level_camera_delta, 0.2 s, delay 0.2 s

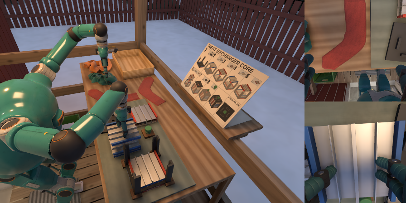R -117 649 603, 1 100 0, -37 0 93, 61, tips 0 -39 145, 12 40 147, -12 40 147. L -264 526 980, 0 100 0, 26 0 -96, 126, tips 0 75 145, 12 -74 147, -12 -74 147. Camera 770, 3 61 79, 100 -4 0

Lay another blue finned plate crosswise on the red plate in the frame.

R525433469500500500485t500536488i500470493m500471493 L500500500
